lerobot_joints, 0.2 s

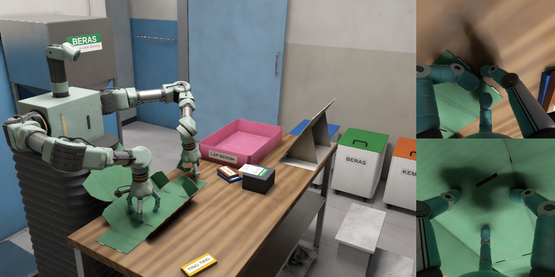R joints 95 18 -112 104 -113 81 122, 444 -45 867, -1 1 -100, -51 86 1, 80, tips 0 -48 146, 41 24 147, -42 24 146. L joints 97 53 -117 112 -128 91 114, 449 326 865, 3 17 -99, 16 97 17, 9, tips 0 0 147, 16 -10 109, -16 -9 108. Torso joints 360. Base. Camera 1233 -961 1664, -45 81 -38, 88 48 1
{"right_j1.pos": 95.0, "right_j2.pos": 18.1, "right_j3.pos": -112.3, "right_j4.pos": 104.4, "right_j5.pos": -112.9, "right_j6.pos": 80.7, "right_j7.pos": 121.6, "right_grip.pos": 56, "right_thumb_x.pos": 0.0, "right_thumb_y.pos": -48.1, "right_thumb_z.pos": 146.3, "right_index_x.pos": 41.4, "right_index_y.pos": 23.8, "right_index_z.pos": 146.5, "right_middle_x.pos": -41.6, "right_middle_y.pos": 23.7, "right_middle_z.pos": 146.4, "left_j1.pos": 97.1, "left_j2.pos": 52.7, "left_j3.pos": -117.0, "left_j4.pos": 111.7, "left_j5.pos": -127.7, "left_j6.pos": 90.8, "left_j7.pos": 114.4, "left_grip.pos": 6, "left_thumb_x.pos": 0.0, "left_thumb_y.pos": -0.5, "left_thumb_z.pos": 146.7, "left_index_x.pos": 16.3, "left_index_y.pos": -9.6, "left_index_z.pos": 108.7, "left_middle_x.pos": -16.0, "left_middle_y.pos": -9.2, "left_middle_z.pos": 108.0, "t1.pos": 360.4, "forward.pos": 0.0, "left.pos": 0.0, "turn_left.pos": 0.0}

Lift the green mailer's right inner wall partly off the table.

{"right_j1.pos": 92.9, "right_j2.pos": 17.5, "right_j3.pos": -113.7, "right_j4.pos": 103.5, "right_j5.pos": -115.1, "right_j6.pos": 79.3, "right_j7.pos": 123.2, "right_grip.pos": 68, "right_thumb_x.pos": 0.0, "right_thumb_y.pos": -50.6, "right_thumb_z.pos": 146.7, "right_index_x.pos": 44.7, "right_index_y.pos": 34.2, "right_index_z.pos": 149.1, "right_middle_x.pos": -54.5, "right_middle_y.pos": 26.9, "right_middle_z.pos": 147.3, "left_j1.pos": 95.7, "left_j2.pos": 50.3, "left_j3.pos": -116.5, "left_j4.pos": 111.6, "left_j5.pos": -128.2, "left_j6.pos": 90.9, "left_j7.pos": 116.9, "left_grip.pos": 6, "left_thumb_x.pos": 0.0, "left_thumb_y.pos": -0.2, "left_thumb_z.pos": 147.1, "left_index_x.pos": 16.3, "left_index_y.pos": -9.6, "left_index_z.pos": 108.6, "left_middle_x.pos": -16.3, "left_middle_y.pos": -9.6, "left_middle_z.pos": 108.4, "t1.pos": 359.3, "forward.pos": 0.1, "left.pos": 0.0, "turn_left.pos": 0.0}
